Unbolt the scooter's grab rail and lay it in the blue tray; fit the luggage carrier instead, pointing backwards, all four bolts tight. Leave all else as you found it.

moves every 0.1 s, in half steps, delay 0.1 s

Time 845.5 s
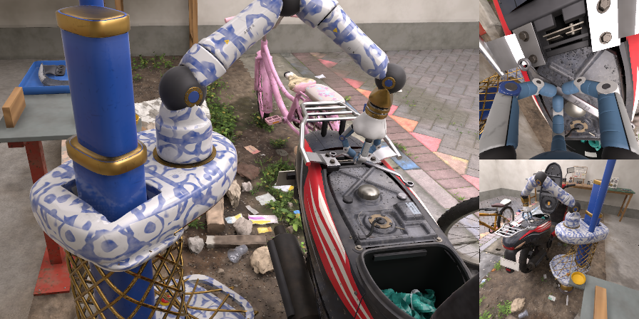C529 R585659536484598512578520440011t500487629i513506632m488505632e530555548

R504512502
R503510500503502503500
R502510499
R502508499500500497500
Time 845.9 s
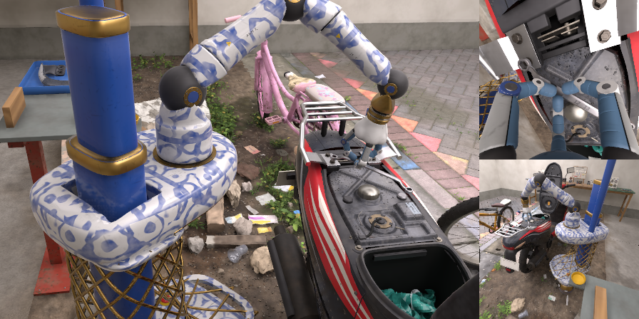C529 R586662536482597514576523439011t500487629i513506632m488505632e532557547

R498504501495500491500
R498500501492500491500
R500498500493500492500
R500498500
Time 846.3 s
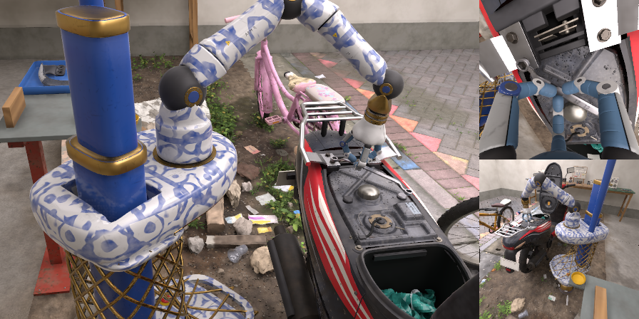C529 R586663536487599510577516438011t500487629i513506632m488505632e529555549

hold
hold
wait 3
R500500500499496498500
hold
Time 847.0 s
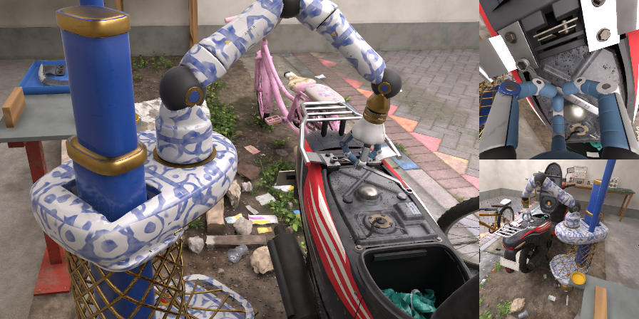C529 R586663536488599510577515438011t500487629i513506632m488505632e529555549

R500500503500496500500
R498500501500498500500
R497500503
hold
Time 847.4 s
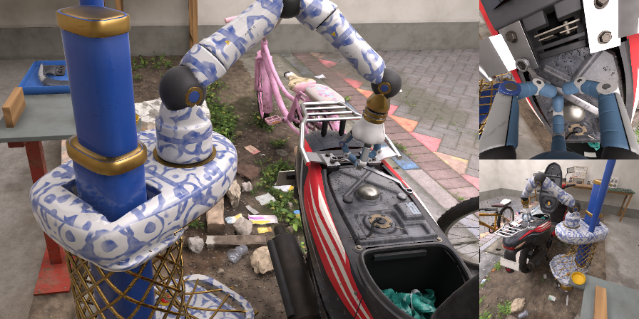C529 R585663536488599509579515440011t500487629i513506632m488505632e529555550

R497500503
hold
R498498504499496498500
R500498506497494497500
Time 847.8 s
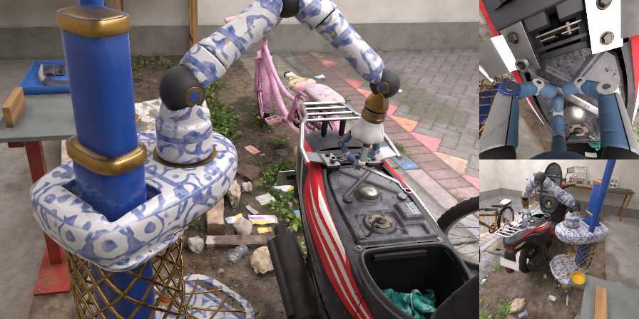C529 R585663536488599509579515440011t500487629i513506632m488505632e528555550

R501498504496494495500
R500500503496494493500m504499497
R497500500496502493500
R496500495495510494500t500498502
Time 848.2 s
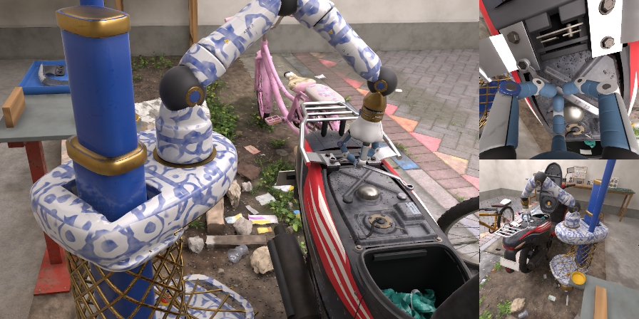C529 R585663537492599506582511443012t500487629i513507632m488506632e526553551

R496500493495514494500
R496500493495512494500
R500500500497502497500
R505500503499492498500
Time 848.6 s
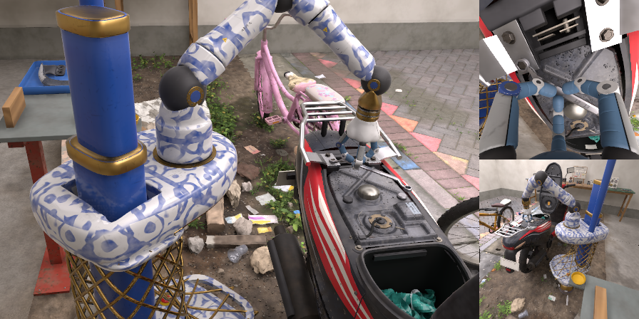C529 R584663536496600504578506437012t500487629i513506632m488505632e525552553

R506500500501494502500
R505500496503498503500
hold
hold
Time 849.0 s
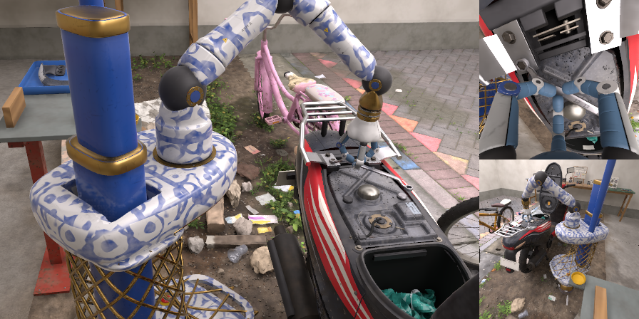C529 R585663536494600505579508440012t500486629i513506632m487505632e526553552

R503500497500500500500
hold
hold
hold
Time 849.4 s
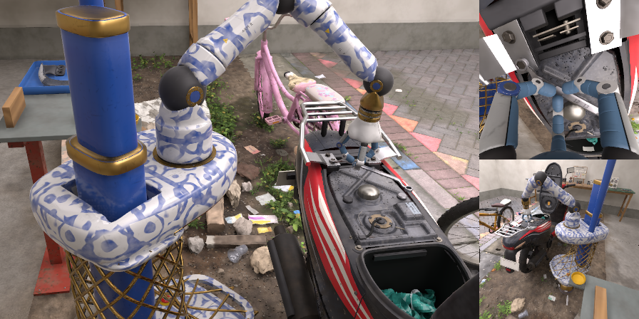C529 R585663536494600505579508440012t500486629i513506632m488505633e526553552

hold
hold
R500500500
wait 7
R500500500500500500500t500500502i495499497m505499497
Rt500498502i498501498m502501498
Rt500494503i502503499m497504499
Rt500492504i505505500m494505500
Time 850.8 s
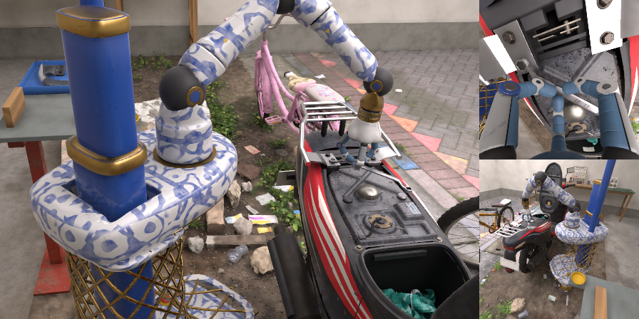C529 R585663536493600505579508440016t500484630i515508632m486507632e526553552

Rt500491504i505505500m493505500
hold
Ri502501500m498502500
hold
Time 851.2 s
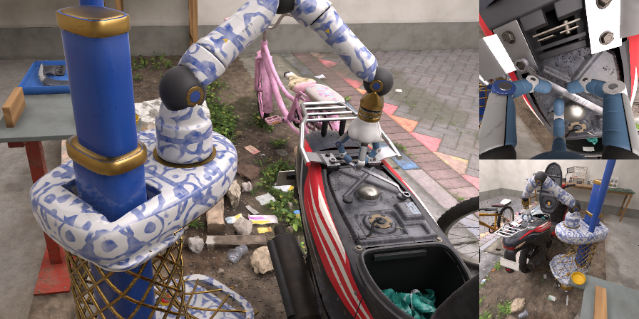C529 R585663536493600505579508440029t500478633i519511632m481511632e526553552

R500498500
R502494499
R503488497
R508480493
R516476488500502500500t500501500
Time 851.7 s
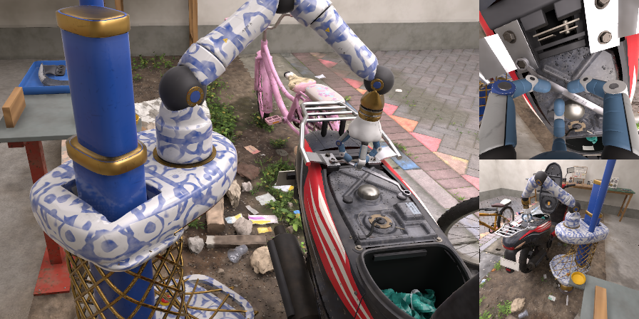C529 R585662536493600505579508440029t500477633i519511632m481511632e526552551

R536480477500504500500
R556486464500506500500
R574494451499508498500
R583502444499510498500
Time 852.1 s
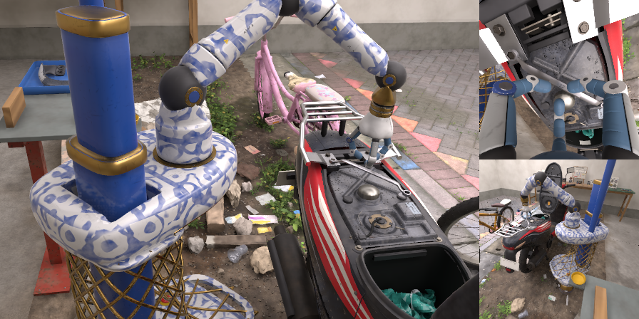C529 R595658530494600505577508437028t500478633i519511632m481511632e532557546

R583508446499510498500
R579514450500508497500
R565522462500504497500
R555530471
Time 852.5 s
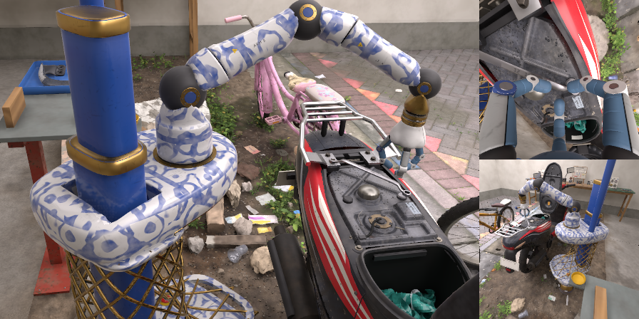C529 R612660519494600505573507432028t500478633i519511632m481511632e544571536

R547536481502502499500
R538538486
R528538489
R519534494
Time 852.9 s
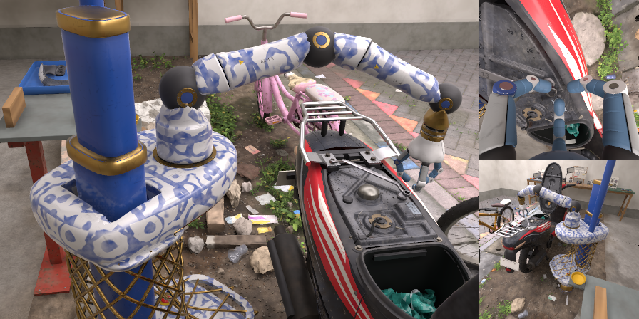C529 R621667514494600505572508431028t500478633i519511632m481511632e550584529

R509528495
R505520496
R500510497
R499504496
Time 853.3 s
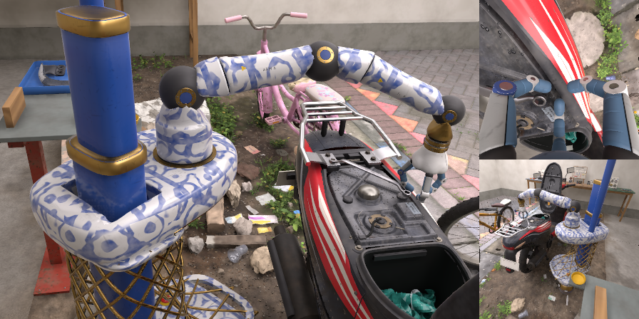C529 R623673513494600505572508431028t500478633i519511632m481511632e551588527

R499502498
hold
hold
R499498498
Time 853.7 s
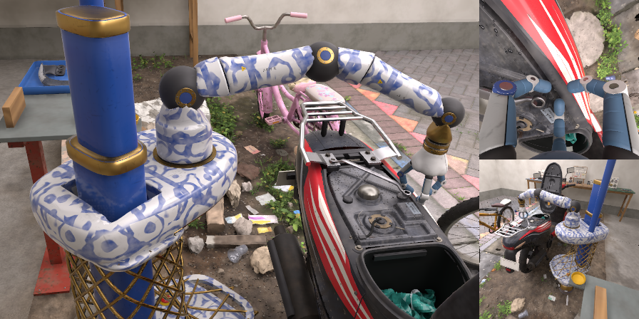C529 R623673513495600505572507431028t500478633i519511632m481511632e551588527

R496498493
R492500488
R491500487
R491498487
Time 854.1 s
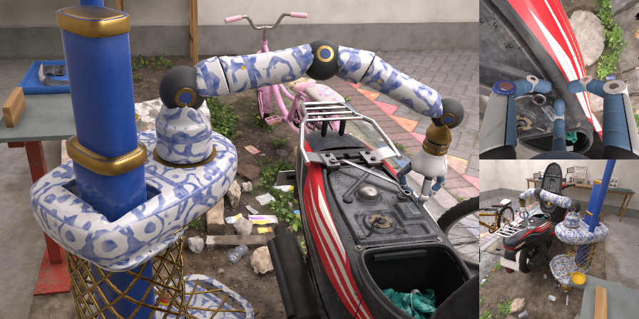C529 R622673511495600505572507431028t500478633i519511632m481511632e550586527

R490498485
R488500486
R492500491
hold
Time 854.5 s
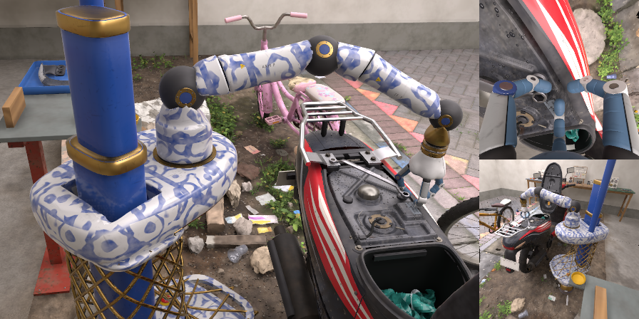C529 R620673509495600505572507431028t500479633i519511632m481511632e550584527

Rt500499500
Rm500499501
hold
hold
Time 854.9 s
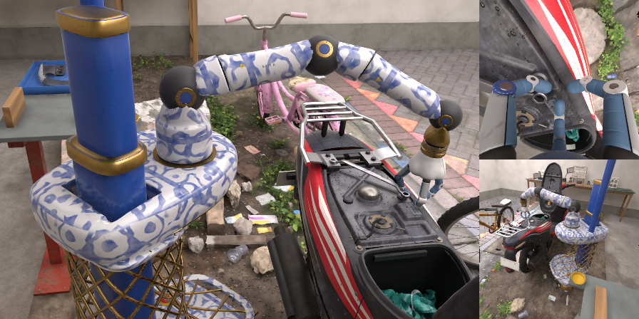C529 R620673508495600505572507431028t500478632i519511632m481511632e550584527

R498498494500502500500e498502507
R494496487m499500500e495494504
R490494485500504500500e497488500
R487492482500508500500
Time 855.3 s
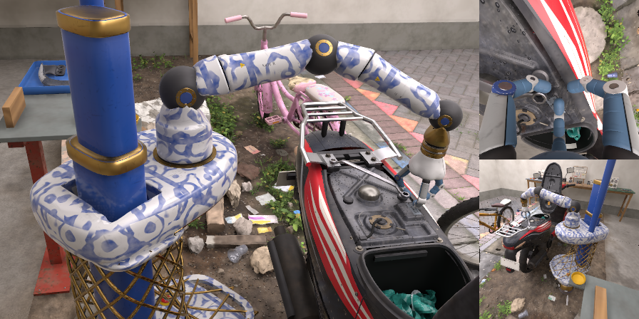C529 R619672506495600505571507430028t500478632i519511632m481511633e549583527

R490494488
hold
hold
R495498491500502500500
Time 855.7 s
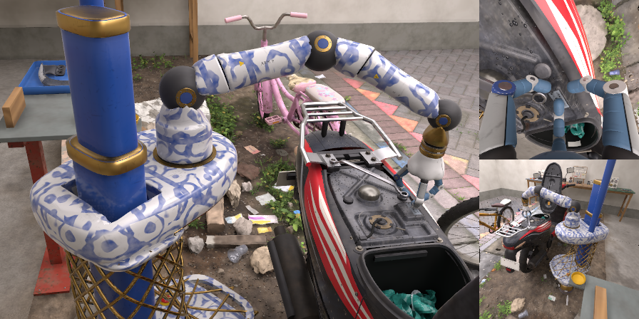C529 R618671505495600505569507428029t500478632i519511632m481511633e549581528

R488494484500506500500
R486494481499508498500
R486496483499508498500
R490498488
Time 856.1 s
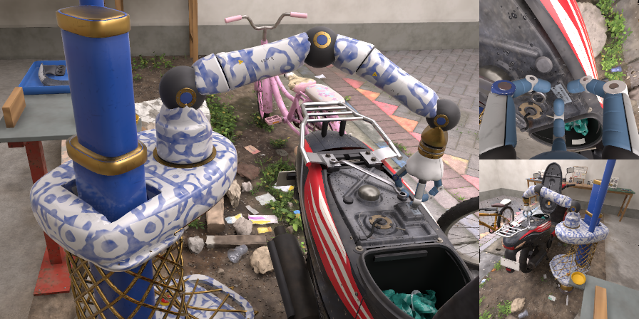C529 R615670502496600505564507424029t500477633i519511632m481511633e548578528

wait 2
Rt500501500
hold
R492498488500502500500
R487494482500506500500t500502500
R484494479500508500500
